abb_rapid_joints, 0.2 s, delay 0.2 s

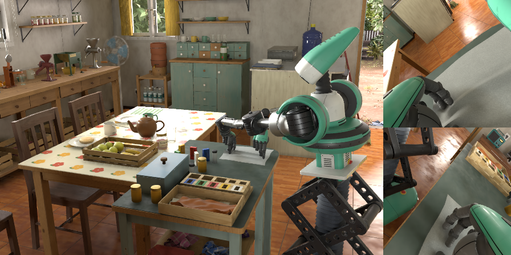R joints 74 61 -85 97 115 -67 -84, 424 -199 815, 1 1 -100, -32 95 0, 25, tips 16 26 123, 23 80 126, 6 53 123, -10 40 64, -21 40 58. L joints 80 -17 -80 17 100 -52 -51, 601 -152 815, -1 0 -100, -30 95 0, 33, tips 15 -25 125, 24 -72 125, 7 -73 125, -10 -40 66, -21 -39 59. Torso joints 242. Base. Camera -554 1613 1594, 60 -74 -29, -78 -62 -2
T_ROB_R: MoveAbsJ [73.5,60.9,-84.8,96.8,114.8,-67.4,-84.2], vmax, fine, tool0;
T_ROB_R: g_MoveTo 25.4;
T_ROB_R: Set_thumb [15.7,26.0,123.2];
T_ROB_R: Set_index [23.5,79.7,125.5];
T_ROB_R: Set_middle [6.0,53.3,123.2];
T_ROB_R: Set_ring [-9.6,40.4,64.2];
T_ROB_R: Set_little [-21.0,39.6,57.8];
T_ROB_L: MoveAbsJ [80.1,-17.0,-80.4,16.6,100.0,-52.0,-50.7], vmax, fine, tool0;
T_ROB_L: g_MoveTo 32.8;
T_ROB_L: Set_thumb [15.2,-24.8,125.1];
T_ROB_L: Set_index [24.0,-72.0,125.1];
T_ROB_L: Set_middle [6.6,-73.2,125.2];
T_ROB_L: Set_ring [-9.7,-40.1,65.8];
T_ROB_L: Set_little [-21.4,-39.1,59.3];
Set_torso [242.4];
Set_base [0.0,0.0,0.0];

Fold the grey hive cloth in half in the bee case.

T_ROB_R: MoveAbsJ [73.5,60.9,-84.9,96.5,114.6,-67.4,-84.4], vmax, fine, tool0;
T_ROB_R: g_MoveTo 0.0;
T_ROB_R: Set_thumb [16.5,44.5,118.3];
T_ROB_R: Set_index [22.2,63.0,123.0];
T_ROB_R: Set_middle [5.5,41.5,120.5];
T_ROB_R: Set_ring [-9.5,40.3,59.7];
T_ROB_R: Set_little [-20.8,39.6,54.3];
T_ROB_L: MoveAbsJ [79.9,-18.3,-79.8,13.9,100.6,-52.0,-52.5], vmax, fine, tool0;
T_ROB_L: g_MoveTo 3.5;
T_ROB_L: Set_thumb [17.3,-49.3,117.9];
T_ROB_L: Set_index [22.8,-61.7,123.1];
T_ROB_L: Set_middle [5.6,-62.9,122.1];
T_ROB_L: Set_ring [-9.7,-40.2,62.8];
T_ROB_L: Set_little [-20.4,-39.1,56.3];
Set_base [0.2,-0.1,0.0];
